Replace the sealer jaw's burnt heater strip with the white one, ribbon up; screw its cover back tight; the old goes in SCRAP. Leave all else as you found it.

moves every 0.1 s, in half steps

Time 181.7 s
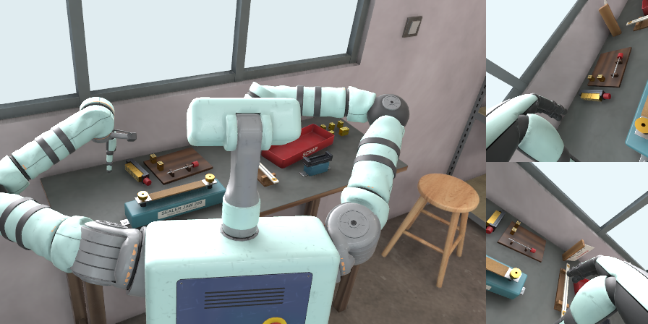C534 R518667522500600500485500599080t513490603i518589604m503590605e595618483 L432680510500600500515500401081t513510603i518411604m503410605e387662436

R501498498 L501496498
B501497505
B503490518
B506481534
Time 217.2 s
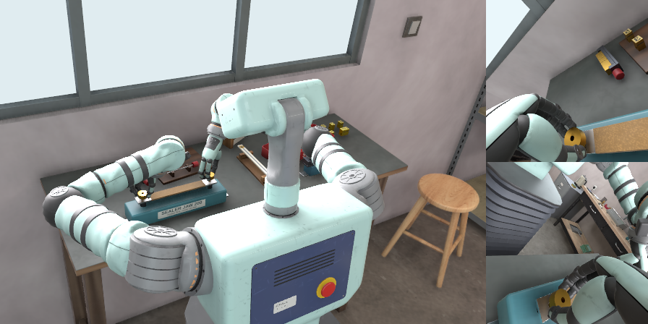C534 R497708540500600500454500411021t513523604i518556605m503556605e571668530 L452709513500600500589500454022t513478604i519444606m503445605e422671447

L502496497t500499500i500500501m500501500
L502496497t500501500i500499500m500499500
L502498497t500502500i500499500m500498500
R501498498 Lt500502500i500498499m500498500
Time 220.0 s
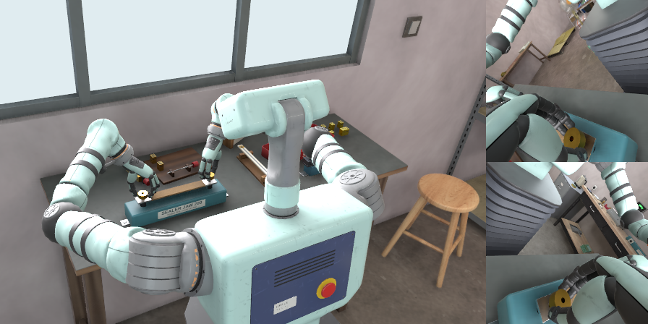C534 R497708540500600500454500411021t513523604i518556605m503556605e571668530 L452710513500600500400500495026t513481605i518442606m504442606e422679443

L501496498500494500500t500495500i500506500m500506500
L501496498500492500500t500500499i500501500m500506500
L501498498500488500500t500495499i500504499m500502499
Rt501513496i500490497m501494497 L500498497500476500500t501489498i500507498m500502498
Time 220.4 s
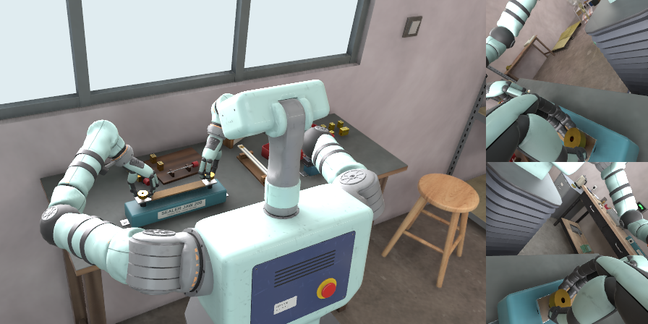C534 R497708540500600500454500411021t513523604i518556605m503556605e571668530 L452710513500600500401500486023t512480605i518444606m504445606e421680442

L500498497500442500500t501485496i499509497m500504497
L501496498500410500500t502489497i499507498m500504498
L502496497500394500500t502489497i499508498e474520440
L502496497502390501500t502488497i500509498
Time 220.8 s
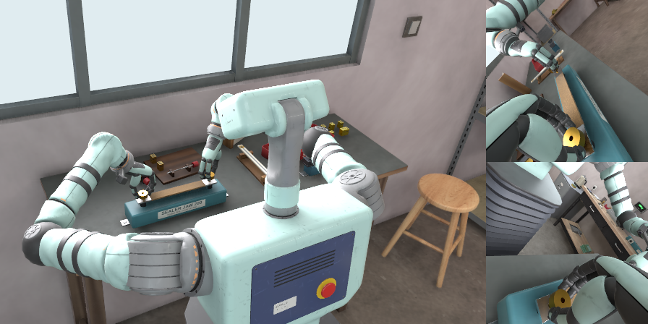C534 R497708540500600500454500411021t513522604i518555605m504556605e571668530 L452710513499600499432499427022t512478604i518444606m503444605e416683431

L501496498503392500500t502487496i500510497m500505498
L501496498501392498500t502487497e494496488
L501498498500392500500
L501498498500392500500
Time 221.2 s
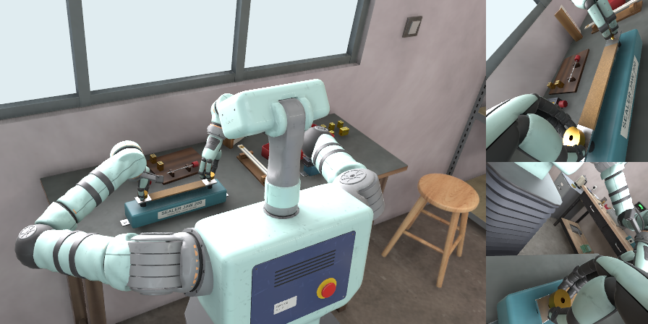C534 R497708540500600500454500411021t513522604i518555605m504556605e571668530 L452710513500600499508499400021t513478604i518444605m503445605e414682428

L501496498500390500500
L501496498499390502500
L502494497500390503500
L501494498500398503500
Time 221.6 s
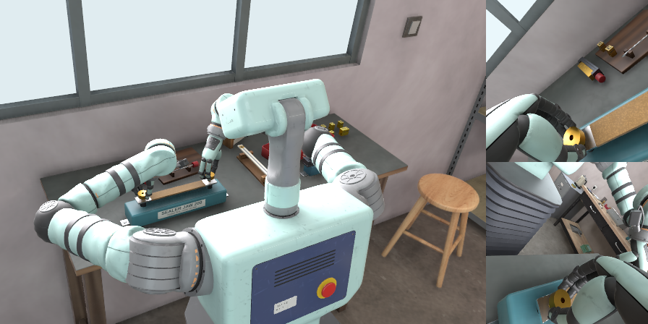C534 R497708540500600500454500411021t513522604i518555605m504556605e571668530 L452710513501600500573499432021t514478604i518444605m503445605e419676441

L501490498499438504500
L502488497498480503500
R501496496t502514497m500495499
hold
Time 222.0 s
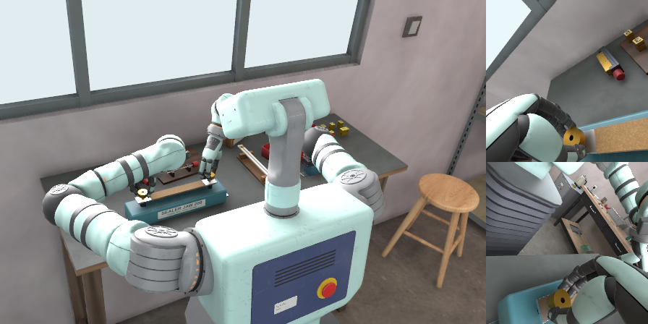C534 R497708540500600500454500411021t513522604i518555605m503556605e571668530 L452709513500600500589500454021t514478604i518444605m503445605e422670447

L501496498500500500500t499487497
hold
L502494497
R502490497 L501486496500502500500
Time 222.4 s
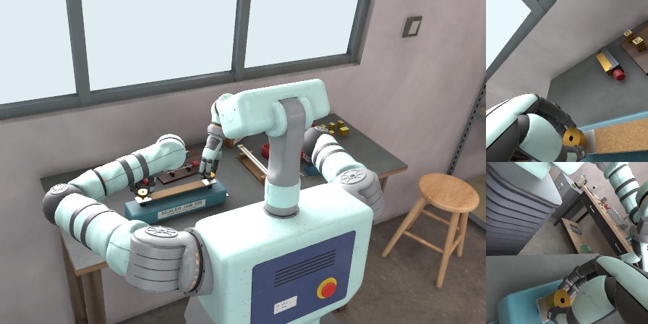C534 R497708540500600500454500411021t513522605i518555605m503556605e571668530 L452708513500600500589500454021t512478605i518444605m503445605e422670447

R502482497 L502478494500506500500e494486498
R504482491500506500500 L505482489500522500500e486494485
R509488484500514500500 L510492483500542500500e481522469
R515494476500522500500 L510498475500560500500
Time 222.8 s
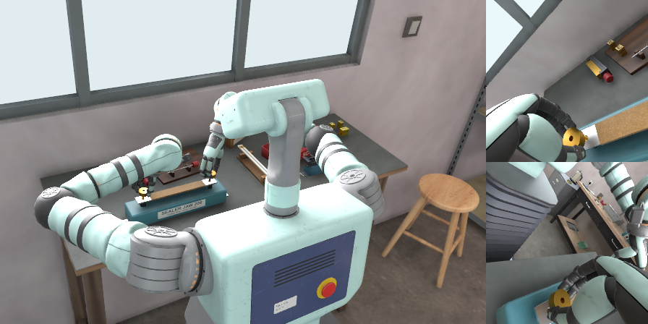C534 R498706538500600500449500414021t513522605i518555605m503556605e574667531 L453706511500600500579500439021t512478605i518444605m503445605e419670444

R521498468500532500500 L514500471500570500500
R525500461500540500500 L514500471500572500500
R528504458499544502500 L514500471500574500500
R528514458499546502500 L514500471500576500500t502487496m501504499
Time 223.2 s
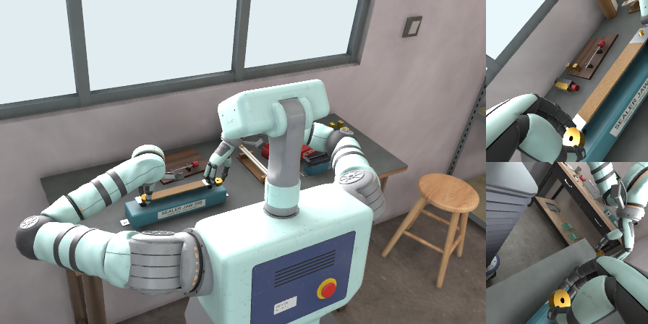C534 R504707529500600501424500435021t513522605i518555605m503556605e589669531 L456706505500600500529500404021t512478605i518444605m503445605e413678430

R525528461500546500500 L514500471500576500500
R519542470500538500500 L514502471500576500500
R512552479499528502500 L514508471500576500500e494520461
R507552487497520500500 L513526475498574499500e502530470
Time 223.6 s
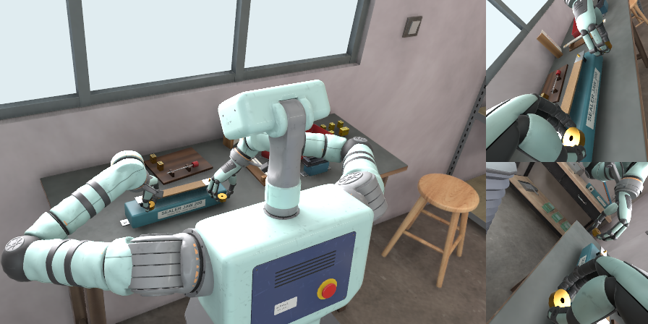C534 R508718524500600500409500458021t513522605i518555605m503556605e599673528 L459709498500600501472501404021t513478604i518444605m504445605e410682419

R505548494498516499500 L510546480498574499500e508536479
R504536495500510500500 L509562484500570500500e514542488
R504526495502506501500 L507570487500564500500
R502518497 L506558492500546500500
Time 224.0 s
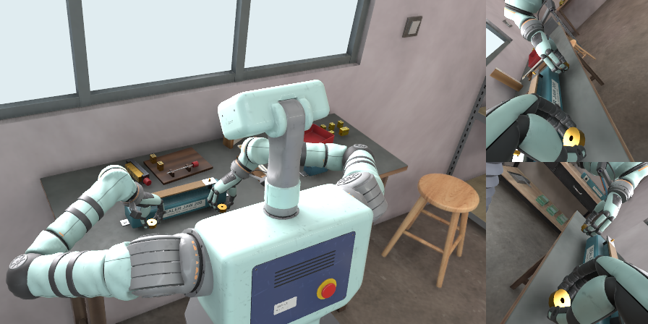C534 R508726523500600500406500465021t513522605i518555605m503556605e601678526 L460723496501600500430501429021t513478604i518444605m504445605e413691415

R501510498500502500500 L504540495500526500500
R502508497 L501524496500512503500
R502508497 L501516496
L502506497500500500500
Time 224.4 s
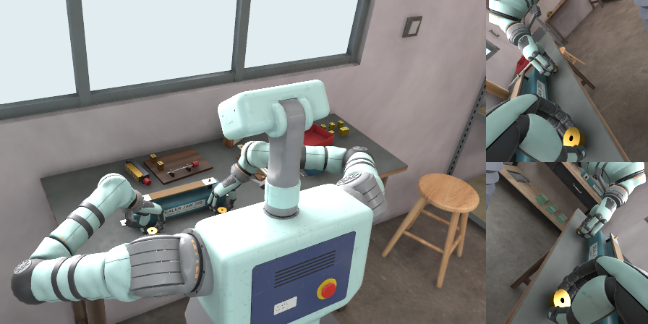C534 R508728523500600500406500465021t513522605i518555605m503556605e601680526 L461728495500600500424500435021t513478604i518444605m504445605e414694415

hold
hold
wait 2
R500498500t503514496m500495498 L500498500
hold
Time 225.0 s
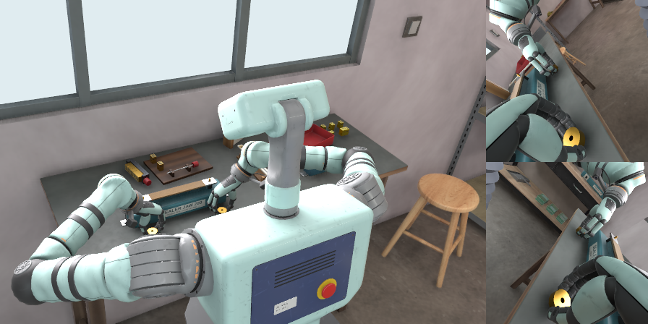C534 R508728523500600500406500465021t514522605i518555605m503555605e601680526 L461728495500600500424500435021t513478604i518444605m504445605e415694415

hold
hold
R501498498500502500500t500507498i499495499m500498499 L501498498500498500500t501493499i499505499m500502500
R501498498500506500500t499500500i500499500m500500501 L501498498500494500500t500499500i500501500m500501500
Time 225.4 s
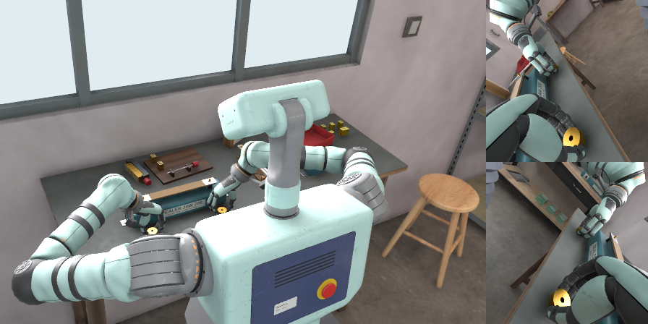C534 R508728523500600500406500466021t515522605i518556605m503555605e601680526 L461728495500600500424500435022t513478604i518444605m504445605e415694415

R501498498500508500500t500499500i500501500m500501500 L501498498500492500500t500501500i500499500m500499500
R501498498500508500500t500499500i500502500m500502500 L501498498500494500500t500501500i500498500m500498500
R501498498500506500500t500498500i500502500m500503500 L501498498500494500500t500502500i500498500m500497500
R501496498500506500500t500498500i500503500m500503500 L498494499500494500500t500502500i500497500m500497500
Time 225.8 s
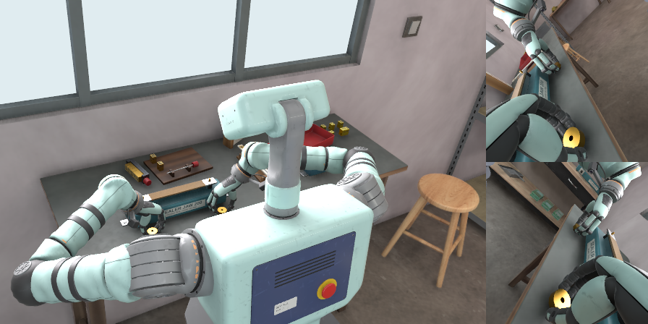C534 R508728523500600500404500471025t515520605i518558605m503558605e602680526 L461728495500600500428500431026t513481604i518442606m503443606e414694414

R501482498t499493500i500507500m500507500 L500472497500496500500t500506500i500493500m500492500
R501468498t499494500 L503446500t500505500
R501452498t499496500m501504500 L503418502
R502440501m501502500 L506404509500494500500i499499500
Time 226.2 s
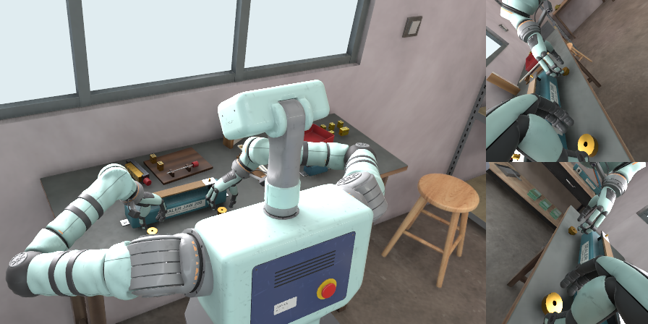C534 R508722523500600500404500473038t514514605i518564605m503564605e602676527 L461718496500600500429500429038t512486604i518435606m503435606e412688417

R510434510500504500500 L515422531500468500500e498460540
R520434520500514500500t499500500 L524448552500442500500e510476554
R531448529500530500500 L528470560500428500500e518480564
R536462538500546500500 L530482561502420501500e526484573
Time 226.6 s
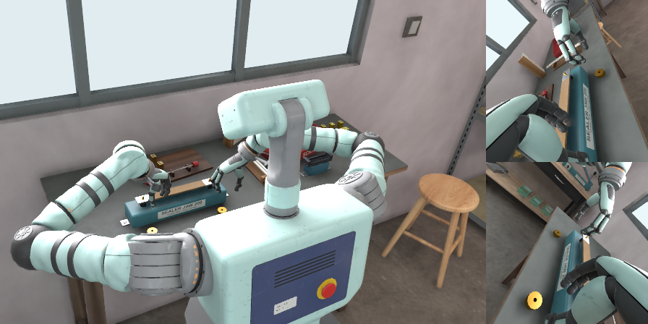C534 R512709528500600500401500484039t513514605i518565605m504565605e607667527 L465706506500600499460499408039t512486604i517435606m503435606e413680428

R538470542500554500500 L530486561502418501500e538482581
R538476540500554500500 L530488561502418501500e547478588
R536478536500550500500 L528488560502418501500
R529482531500542500500 L526490556502424501500
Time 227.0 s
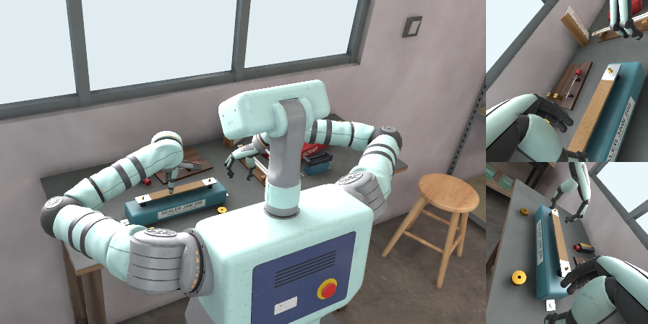C534 R520704537500600500403500525039t513514605i518565605m504565605e616660524 L471703520500600499522499402039t512486604i517435606m503435606e423675447

R522484524500532500500 L520502541502442501500
R514488515501522498500 L513512527502462501500
R506492505501512498500 L505510511502482501500
hold
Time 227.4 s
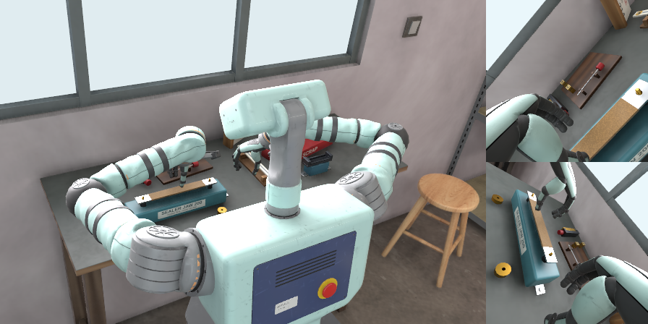C534 R524702541500600500409500542039t513514605i518565605m504565605e618657523 L474705527499600500551500414039t512486604i517435606m503435606e431672456

hold
hold
hold
hold
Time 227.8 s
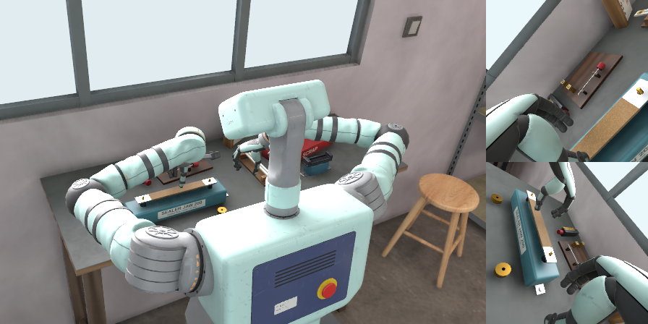C534 R524702541501600500409501542039t513514605i518565605m504565605e618657523 L474705527499600500551500414039t512486604i517435606m503435606e431672456

L501512496
L501526496
L500530497
L500528497
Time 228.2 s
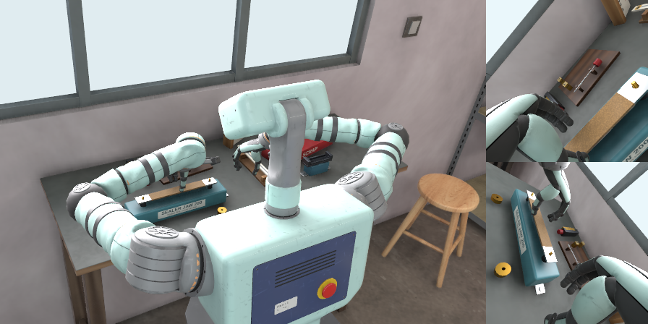C534 R524702541501600500409501542039t513514605i518565605m504565605e618657523 L474710527499600500551500414039t512486604i517435606m503435606e432675455

L500522497
L500516497
hold
hold
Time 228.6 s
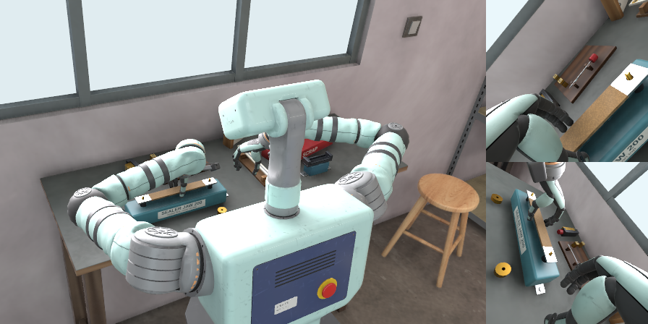C534 R524702541501600500409501542039t513514605i518565605m504565605e618657523 L475714527499600500551500414039t512486604i517435606m503435606e432678455

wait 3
L498498496
hold
L498496496
hold
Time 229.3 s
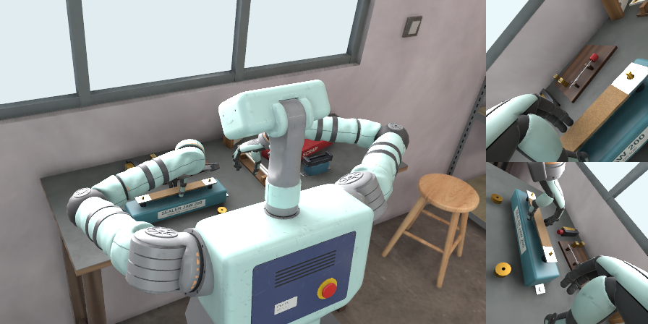C534 R524702541501600500409501542039t513514605i518565605m504565605e618657523 L474714526499600500551500414039t512486604i517435606m503435606e432678455

hold
Lt500497500i500503500m500503500
Lt500494500i500506500m500506500
Li500506500
Lt500495500i500506500m500506500
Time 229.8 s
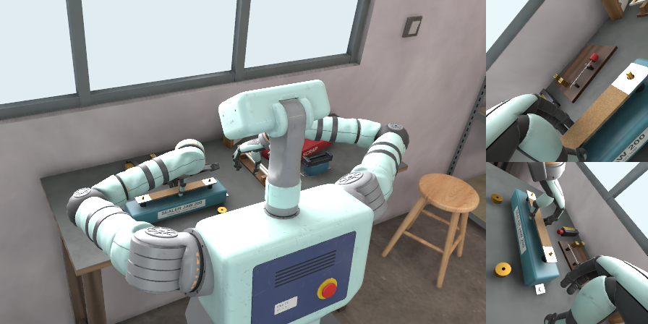C534 R524702541501600500409501542039t513514605i518565605m504565605e618657523 L474714526499600500551500414028t513481605i517441606m503440606e432677455

Lt500496500i500506500m500506500
Lt500501500i500502500m500506500
Lt500497499i500503499m500501499
Lt501491498i500505498m500501498
Lt501486497i500508498m500503498
Li500508498
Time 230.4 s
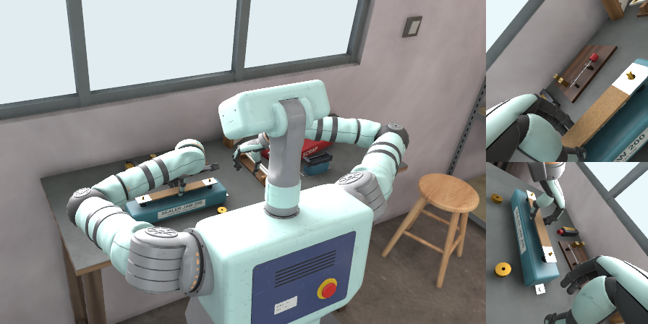C534 R524702541501600500409501542039t513514605i518565605m504565605e618657523 L474714526499600500551500414024t513480604i518443605m503443605e432678455

Lm500504499
Li500509498
hold
hold
Lt502488497i499507498
hold
hold
Lt501488497
hold
Li500506499
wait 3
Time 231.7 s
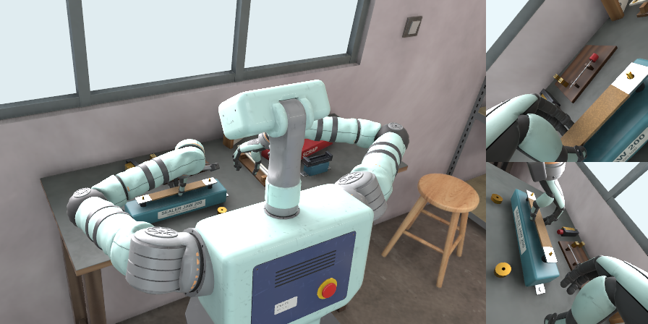C534 R524702541501600500409501542039t513514605i518565605m504565605e618657523 L474714526499600500551500414024t513479604i518443606m503443605e432677455

L500492497
L500488497
L500486497
L500484497
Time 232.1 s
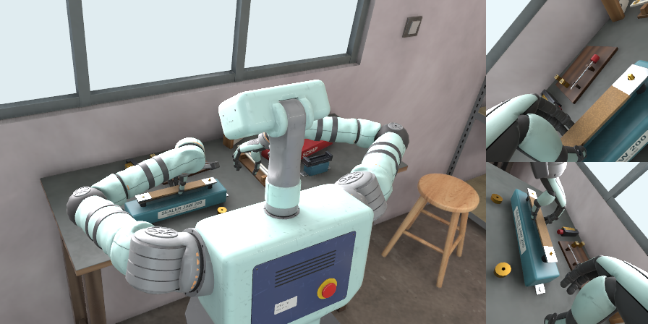C534 R524702541501600500409501542039t513514605i518565605m504565605e618657523 L474713526499600500551500414024t513479604i518443606m503443605e432677455

L500484497
L500484497
L500484497
L500484497
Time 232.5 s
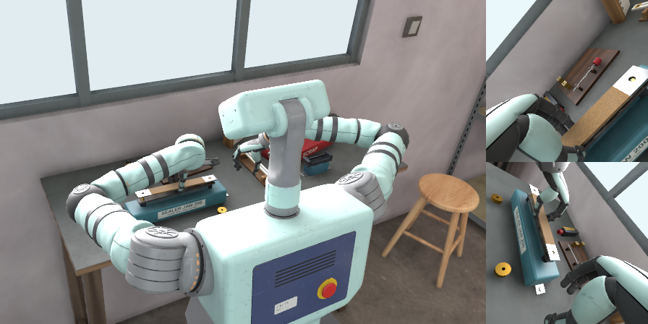C534 R524702541501600500409501542039t513514605i518565605m504565605e618657523 L474710527499600500551500414024t513479604i518443606m503443605e432675455

L501488496
hold
hold
hold
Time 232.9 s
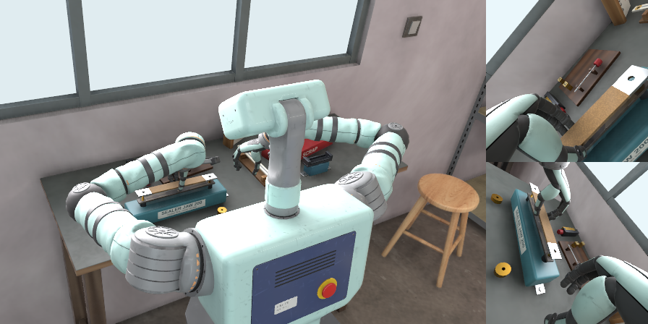C534 R524702541501600500409501542039t513514605i518565605m504565605e618657523 L474709526499600500551500414024t513479604i518443606m503443605e431674455

R485496494502506501500t500505500i499495500m500495500 L495476494
R470496491502512501500t500505500i499497500m500499500 L488456486500502500500
R455498487500518500500t500502500m500498500 L467454464500508500500
R443498484500524500500t500503500i500498500m500499500 L443462442501514498500
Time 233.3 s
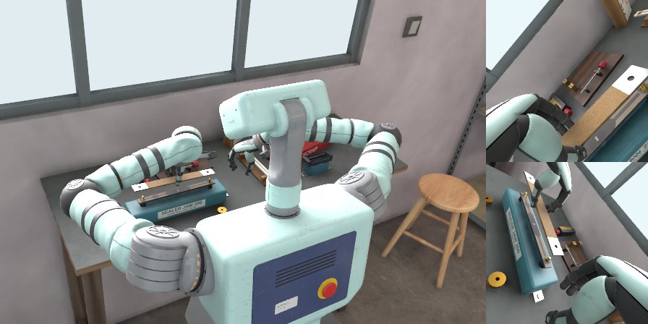C534 R518702540500600500413500549032t513517605i517562605m504563605e612659525 L471702523499600500548501412024t513479604i518443606m503443605e427671452

R432496481500530500500t500508498i500494499m500496499 L430470430500516500500
R428494480501532498500t500502500i500499500m500499500 L428474426500518500500
R428496480502532501500t500499500m500499500 L428474426498518499500e443500405
R428498480502532501500 L428474426497518500500
